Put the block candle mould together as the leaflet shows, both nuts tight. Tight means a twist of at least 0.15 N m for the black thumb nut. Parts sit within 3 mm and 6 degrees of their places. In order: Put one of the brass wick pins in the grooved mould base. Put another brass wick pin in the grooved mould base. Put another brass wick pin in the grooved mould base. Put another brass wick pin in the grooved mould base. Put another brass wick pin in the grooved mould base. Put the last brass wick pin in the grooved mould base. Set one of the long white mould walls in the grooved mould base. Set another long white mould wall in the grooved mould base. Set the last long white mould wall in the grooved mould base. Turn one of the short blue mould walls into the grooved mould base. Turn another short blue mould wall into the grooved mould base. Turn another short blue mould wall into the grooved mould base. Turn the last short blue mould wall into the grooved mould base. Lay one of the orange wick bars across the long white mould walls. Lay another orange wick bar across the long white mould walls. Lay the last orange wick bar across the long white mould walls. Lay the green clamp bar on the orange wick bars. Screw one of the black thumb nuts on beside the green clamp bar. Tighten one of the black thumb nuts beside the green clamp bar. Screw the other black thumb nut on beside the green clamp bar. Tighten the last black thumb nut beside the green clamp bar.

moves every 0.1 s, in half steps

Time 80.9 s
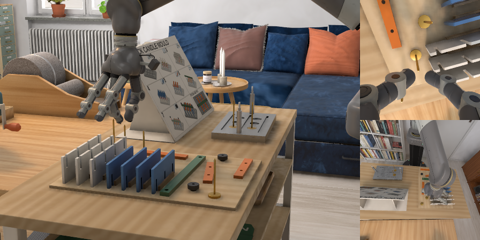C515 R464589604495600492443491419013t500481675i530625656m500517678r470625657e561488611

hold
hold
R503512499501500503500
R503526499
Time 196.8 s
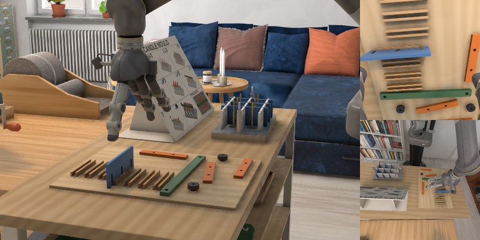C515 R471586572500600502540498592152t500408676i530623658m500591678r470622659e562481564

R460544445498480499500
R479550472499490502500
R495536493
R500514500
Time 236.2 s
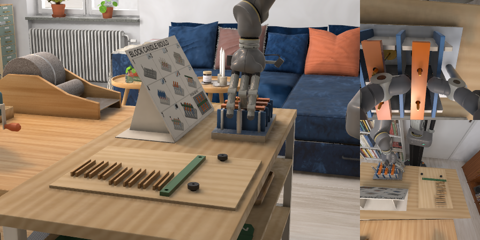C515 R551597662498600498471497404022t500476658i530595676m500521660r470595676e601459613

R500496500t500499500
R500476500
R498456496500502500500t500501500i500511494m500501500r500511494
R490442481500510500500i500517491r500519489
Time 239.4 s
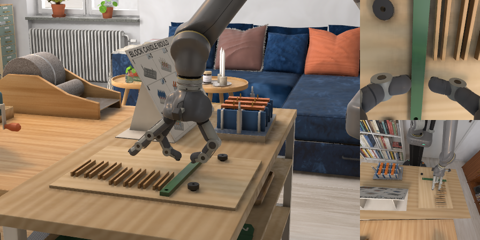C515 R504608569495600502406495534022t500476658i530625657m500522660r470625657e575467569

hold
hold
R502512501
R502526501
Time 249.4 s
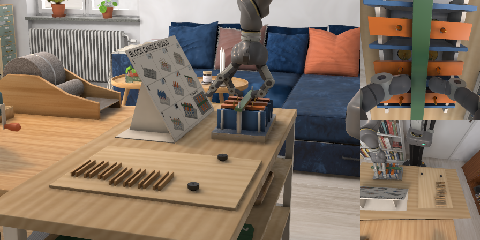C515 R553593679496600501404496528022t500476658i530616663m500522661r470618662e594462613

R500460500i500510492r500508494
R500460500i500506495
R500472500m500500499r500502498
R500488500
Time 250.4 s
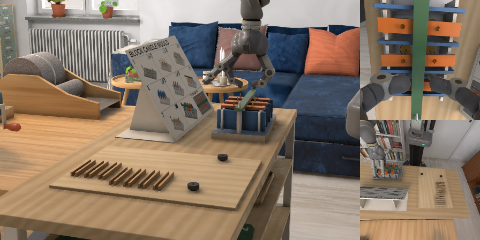C515 R553586679496600501404496528030t500473662i530623659m500526665r470623659e597459610

Rt500444516i500472518m500556515r500471518
Rt500446506i500476514m500550505r500475514
Rt500467499i500484507r500484507
Rt500482496i500492503m500514497r500493503
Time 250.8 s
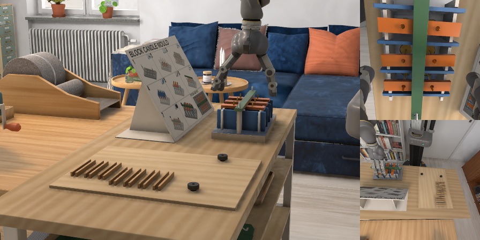C515 R553586679496600501404496528141t500418679i530596676m500582680r470595676e597459610

hold
hold
R497484489500498500500t500506499i500491500m500492500r500490500
R492470474500494500500t500510499i500487500m500488500r500487500
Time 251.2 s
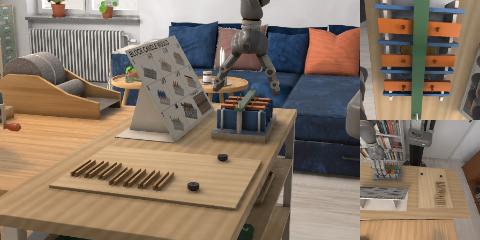C515 R552584679496600501404496527152t500410677i530588678m500588678r470588678e598458609

R482476443500488500500t500511499i500488500m500488500r500488500
R473494415500480500500t500509500i500489500m500489500r500489500
R466506402501478498500t500507500i500488500m500489500r500488500
R467510400499478497500t500507500i500488500m500489500r500488500
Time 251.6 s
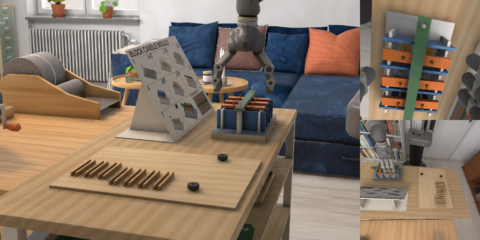C515 R547582662496600501401496515127t500422677i530572678m500572678r470572678e602455601

R467510400498478499500t500507500i500488500m500489500r500488500
R467510400498478499500t500507499i500488500m500489500r500488500
R466510398500476500500t500508499i500488500m500489500r500488500
R466512398500476500500t500508499i500488500m500489500r500488500
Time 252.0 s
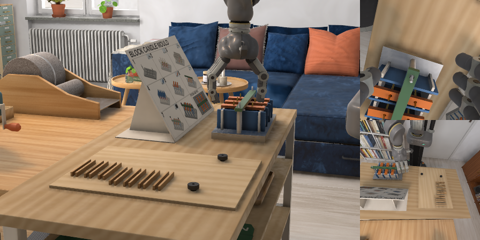C515 R541584642497600500400497499108t500429676i530559678m500561678r470559678e604453594

R467510400498478499500t500509500i500488500m500488500r500488500
R467508400498478499500t500510500i500488500m500488500r500488500
R467510400500478500500t500511500i500488500m500488500r500488500
R468512399500476500500t500511500i500488500m500488500r500488500
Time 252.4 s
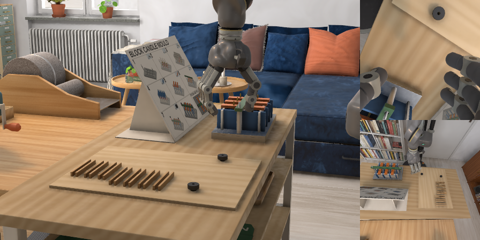C515 R532587617497600500402497480081t500441676i530543678m500545678r470543678e603452589

R468512399499476497500t500511500i500488500m500488500r500488500e482504471
R467510400499478497500t500512500i500489500m500488500r500489500
R465510399500478500500t500512500i500495500m500494500r500495500
R467510400500478500500t500512500i500495500m500494500r500496500
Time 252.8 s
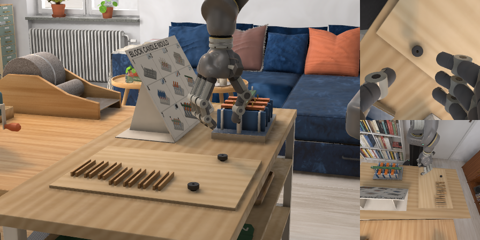C515 R525589594499600500407499462055t500453676i530531678m500532678r470531678e598454583

R467510400500476500500t500512500
R467510400498478499500t500512500i500498500r500498500
R467510400498478499500t500503499i500497499m500497499r500497499
R467510400500476500500t500511497i500493498m500493498r500493498
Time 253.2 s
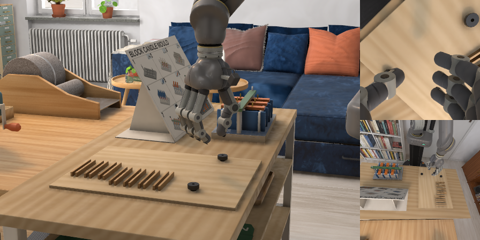C515 R517591572500600500415500447040t500465676i530528678m500529678r470529678e591457577

R468510399499476502500t500502500i500499500m500499500r500499500
R469514401499478502500t500509498i500497499m500497499r500497499
R470530411500480500500t500500501i500504501m500503501r500503501
R475544423500484500500r500503501
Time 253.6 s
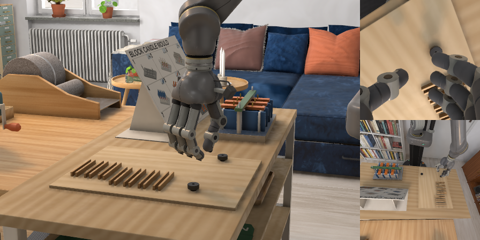C515 R511594553500600500425500434031t500471675i530525677m500525677r470525677e583462570

R486550453500490500500m500503501
R494544483
R498526499
hold
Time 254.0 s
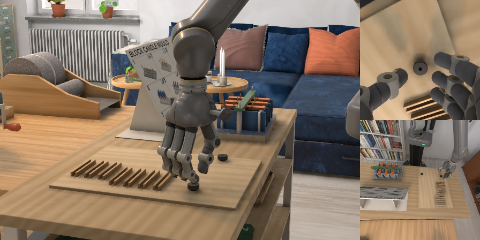C515 R508604544501600501429501430035t500470675i530528678m500528678r470528678e576468566

hold
hold
hold
hold
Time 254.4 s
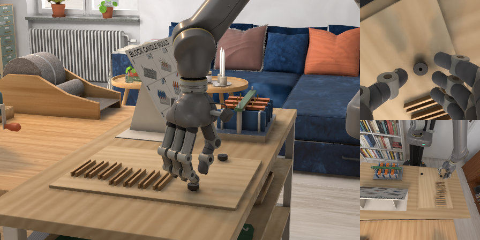C515 R508605544500600500429500430035t500470675i530528678m500528678r470528678e576467566

R500512500499498502500
R499524502
R499528502e486512492
R499526502e487512490
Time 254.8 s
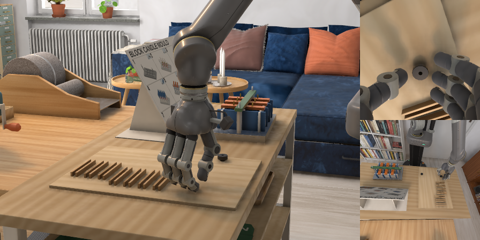C515 R508610544500600500430500429035t500469675i530528678m500528678r470528678e574469566

R502520501
R500512500
hold
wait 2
Rt500503500i500496500m500496500r500496500
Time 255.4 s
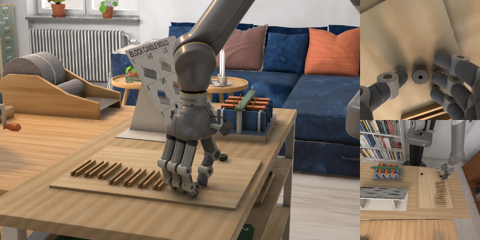C515 R508612544499600500429500429035t500469675i530528678m500528678r470528678e573470565

Rt500510500i500490500m500495500r500490500
Rm500495500r500495500
Rt500504500i500495500m500495500r500495500
Rt500504500i500497500m500495500r500496500
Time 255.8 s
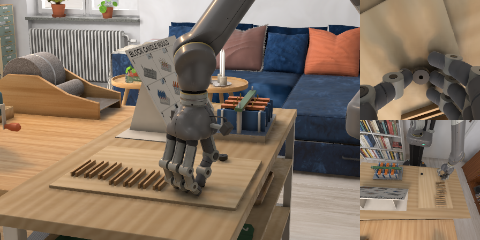C515 R508612544500600500429500429023t500477676i530520678m500523678r470521678e573470565

Rt500502499m500498499r500498499
Rt500510496i500495498m500495498r500495498
Rt500516494i500493497m500492497r500493497
R502498501i500493497m500491497
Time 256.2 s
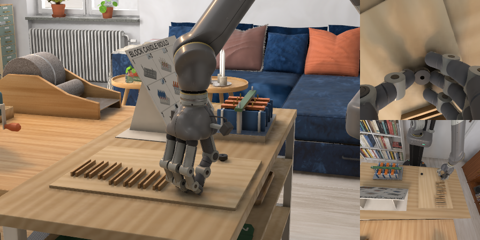C515 R508612544500600500429500429020t500480674i530515676m500524678r470516677e573470565

R502482501t500514495m500488496r500495498
R503462506498498499500t500511496i500496499m500484495r500496499
R510444531498490499500t500509497i500498500r500498500
R520440558500482500500t500507498m500484496
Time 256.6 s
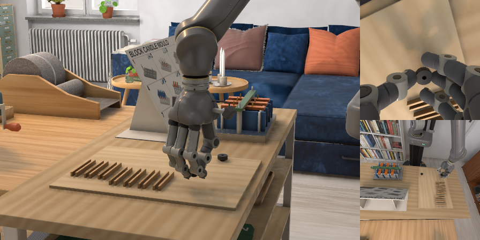C515 R510603549500600499433499425019t500484674i530510675m500526679r470511675e577466568

R527450578500474500500t500506498i500501501m500487497r500501501
R532466590500470500500t500505498m500488497
R530476596500468500500t500504499i500502501m500489497r500502501
R531476599500468500500t500502499i500503501m500490497r500503501
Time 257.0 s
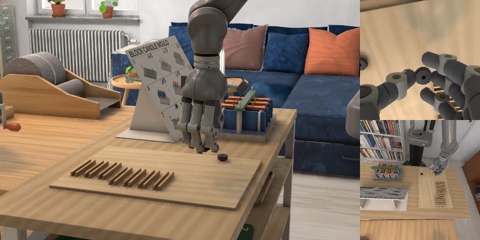C515 R516595569499600499453498412020t500482675i530511676m500526679r470512676e588459579

R534476598498468499500t500501500
R534478598499468497500i500503501m500491497r500503501
R532478597501468498500m500490497
R532476597500468500500
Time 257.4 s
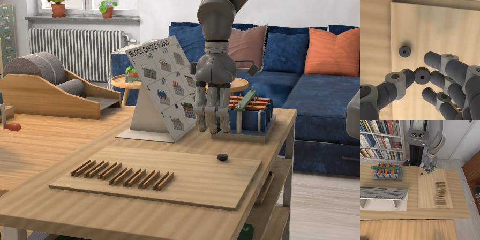C515 R523591588499600498473498404021t500480675i530514677m500524679r470515677e596455587

R534476598500468500500t500504499
R532478597500468500500
R530478596501468498500
R532476597501466498500
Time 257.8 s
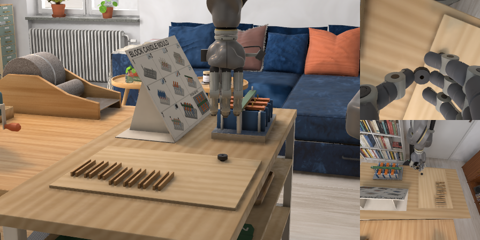C515 R531585612500600497500497400021t500480676i530514677m500524678r470515677e604453593

R532476597500466500500
R532478597500468500500
R532478597501468498500t500504499m500492498
R533478595501468498500
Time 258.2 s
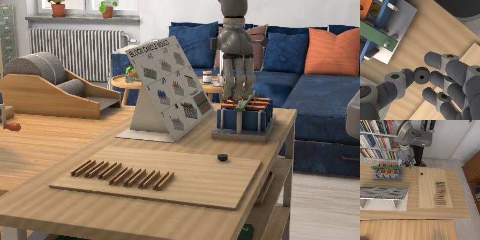C515 R538579634501600497526497403021t500479676i530514677m500523678r470515677e608452598

R530488589500470500500
R524502574500476500500m500493498
R515520546501484498500
R507530520m500494498e481508512
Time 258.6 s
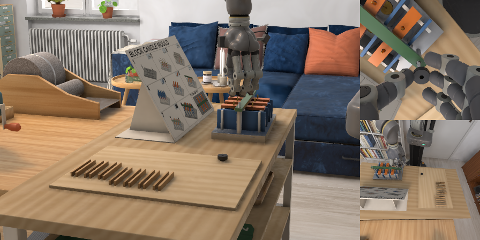C515 R543580647501600496540496408021t500479676i530514677m500523679r470515677e608453604

R501522505t500503498e486504504
Re497500498
Rt500503499m500493498
Rt500505499
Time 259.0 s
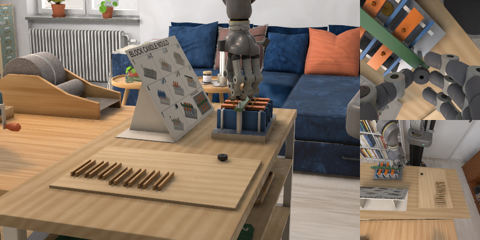C515 R543583648502600497540496409021t500479675i530514677m500523678r470515677e606454604

Rt500508498i500498500m500491498r500499500
R500504500498498503500
R502506501497498505500m500491497
R501508503t500505498i500500501m500491497
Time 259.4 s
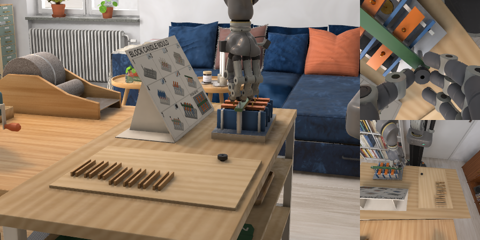C515 R543584648499600496541496409020t500481676i530513677m500524679r470515677e606454604

R500510500t500503499i500501500m500492497r500501500
R498512499t500501500i500502501m500493498
R500512500r500502501
R500512500i500502501m500494499
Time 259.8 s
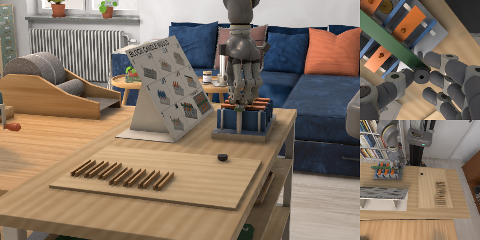C515 R543587648499600496541496409021t500479676i530514678m500523679r470516677e605455606

R501510498t500502499
R501506498t500502499m500495499r500501500
Ri500501500
Rm500496499
Ri500501500
hold
Rt500503499m500495498
R500500500503500499500i500499499
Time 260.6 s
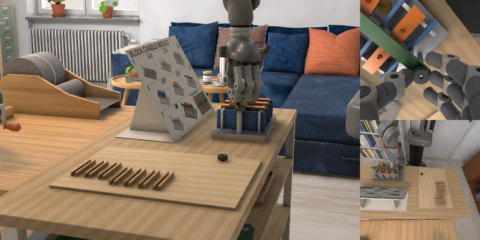C515 R543588648499600496541496409021t500479676i530516678m500523679r470517678e605455606

R501500498504500500500
R502500497504500500500t500504499r500499500
R502500497505500499500t500505499m500494499
R501500498504508498500t500506498i500499500
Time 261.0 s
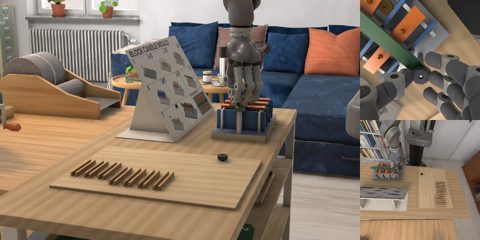C515 R543588648500600499541500409021t500478676i530515677m500523678r470517678e605454604

R501500498501544498500
R501500498500582500500t500505498
R501500498500600500500i500501500m500495498
R501500498500604500500t500504499m500496499
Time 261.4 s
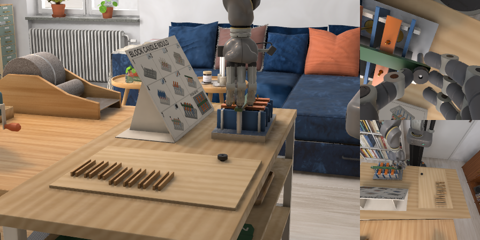C515 R544588648500600500499500400021t500478676i530514677m500522679r470516678e604454603

R501500498500604500500r500501500
R501500498500602500500m500496499
R499500497500604500500t500505498
R499500497500604500500
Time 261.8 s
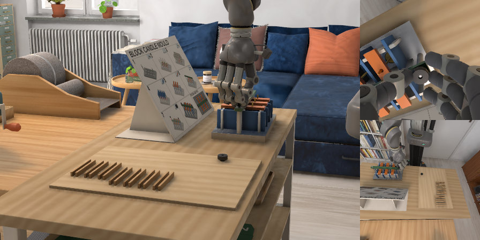C515 R544588648500600500421500438021t500478676i530515677m500522679r470517678e602454600

R499500497500602500500r500499500
R498500499500602500500t500506498
R498500499500604500500t500507498i500499500
R498500499500604500500e486502480
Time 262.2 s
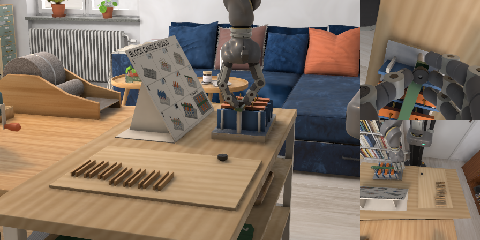C515 R544588648500600500400500503021t500478676i530515677m500522679r470516678e600455597

R498500499500604500500
R497500498500602500500m500495498
R497500501500602500500t500505498
R497500501500602500500m500496499
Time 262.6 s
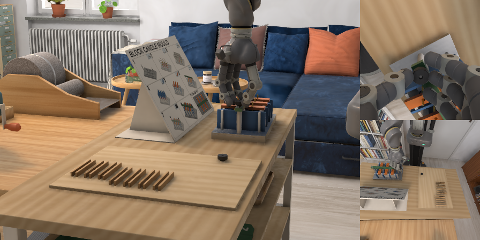C515 R544588647500600500439501580021t500478676i530514677m500522678r470516678e597455594

R497500501502604501500i500501500
R497500501502606501500
R497500501500608500500t500506498i500500501m500495499
R499500502500608500500t500507498i500499500
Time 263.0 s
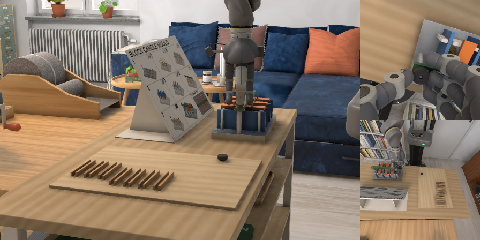C515 R544588647500600500517500599021t500478676i530515677m500523679r470516678e594456590

R499500502500608500500m500494498r500499500e476508473
R499500502500608500500t500506498
R499500502500608500500
R501500503500608500500t500505499m500495499r500501500
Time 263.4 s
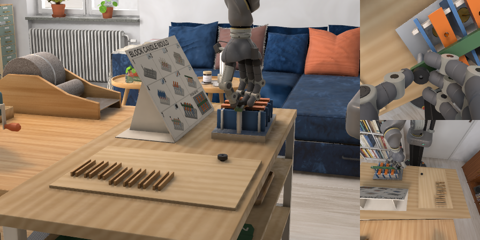C515 R544588647500600500578500562021t500479676i530514677m500523679r470515678e589458584

R501500503500606500500i500501500
R502500501501608498500t500504499
R502500501501608498500m500496499
R502502501500608500500
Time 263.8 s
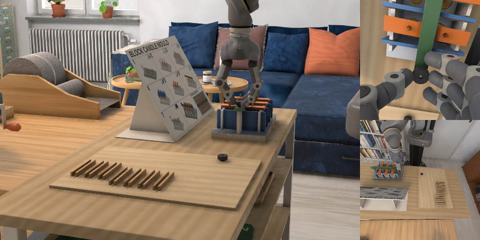C515 R543588647500600500597500474021t500478676i530515677m500522679r470516678e582462576

R502502501500594500500t500503499i500501500r500501500
R500500500500552500500
hold
hold
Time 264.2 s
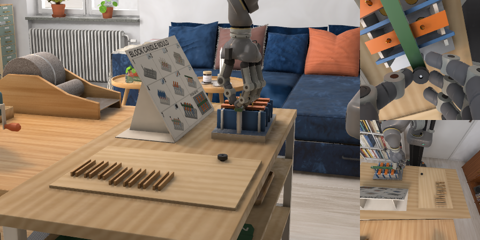C515 R543588647500600500576500435021t500478676i530516677m500523679r470517678e577466571

Rt500504498
Rt500503499m500497499
Rt500501500m500499500
Rt500499500i500501500m500501500r500501500
Rt500497500i500503500m500503500r500503500
Rt500496500i500504500m500504500r500504500
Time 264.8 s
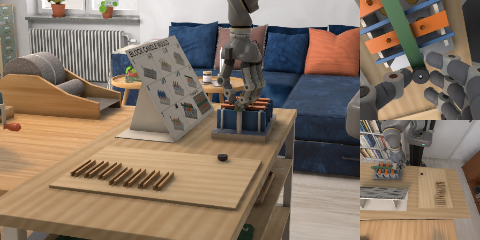C515 R543588647500600500576500435024t500477677i530517677m500524679r470518678e577466571

Rt500494500i500507500m500505500r500507500
Ri500508500m500503499r500507500
Rm500501499
Rt500498499i500504500
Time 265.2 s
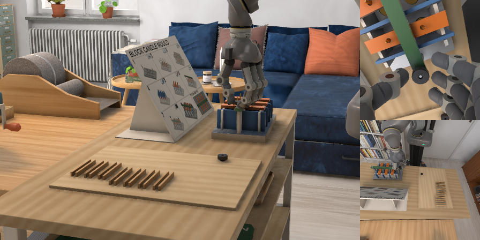C515 R543588647500600500576500435033t500471677i530525677m500528678r470525678e577466571

Ri500502501
R502500501500488500500
R502500501500448500500r500501500
R500500500500412500500
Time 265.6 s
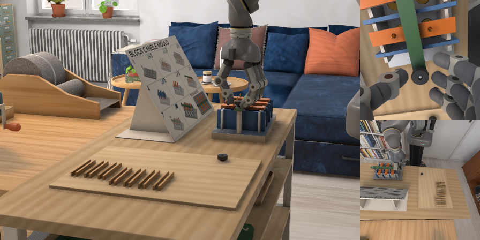C515 R544588647500600500591500458034t500470676i530527678m500527678r470527678e579464573

R500500500500400500500
R500500500500400500500
R500498500500400500500
R500498500500398500500
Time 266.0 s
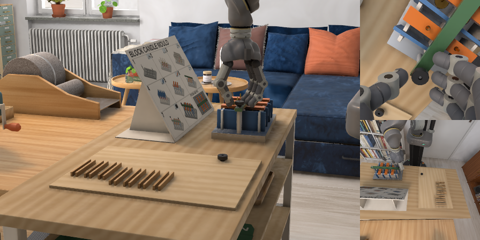C515 R544588648500600500594500534034t500470676i530527678m500527678r470527678e587459581

R500500500500398500500
R501500498500398500500
R500500500500400500500
R500500500500400500500
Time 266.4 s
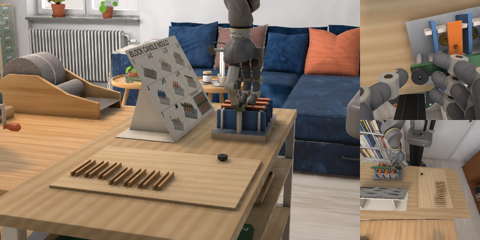C515 R544588647500600500542499591034t500470676i530527678m500527678r470527678e592457588

R500500500499400502500
R500500500500398500500
R500500500500398500500
R500498500498400499500
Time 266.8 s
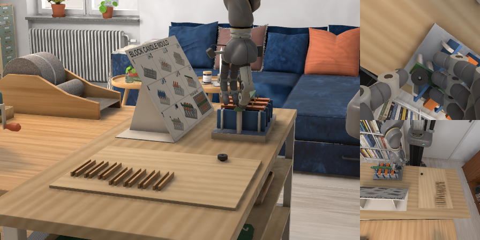C515 R544588647500600500465500594034t500470676i530527678m500527678r470527678e596455592

R502500501498398499500
R500500500500398500500
R500500500500400500500
R500500500500400500500
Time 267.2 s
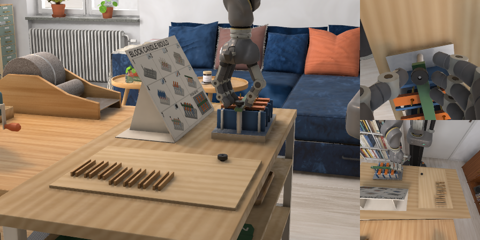C515 R544588647500600500414500550034t500470676i530527678m500527678r470527678e599455596

R500500500500398500500
R500500500500398500500
R500500500500400500500
R500500500500400500500
